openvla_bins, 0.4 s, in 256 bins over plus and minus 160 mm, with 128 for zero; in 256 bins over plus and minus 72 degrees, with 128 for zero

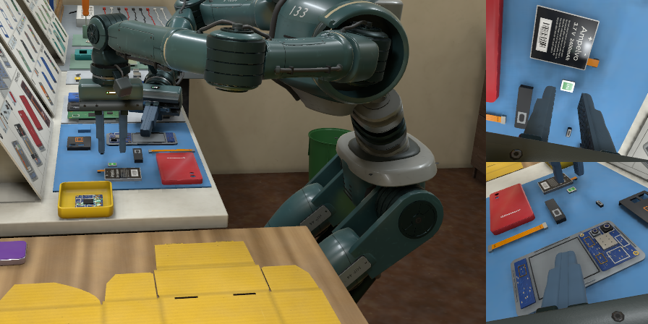R -200 -66 1521, -12 71 -69, -99 -9 7, 0. L -240 -30 1354, -4 94 35, -98 3 -19, 26. Base. Camera 487, 5 -94 -34

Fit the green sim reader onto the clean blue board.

128 128 128 128 128 128 0 127 143 133 128 128 128 48 128 128 128
